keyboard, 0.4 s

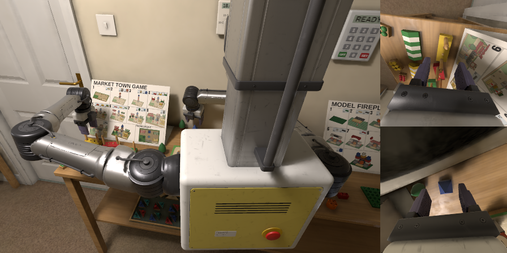R 34 588 929, 13 94 32, 93 0 -37, 60. L -478 578 825, 0 100 0, 24 0 97, 54. Base. Camera 676, 1 56 83, 100 -1 0

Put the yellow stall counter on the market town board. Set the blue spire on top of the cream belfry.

R> f38 L> a1 f42 s1
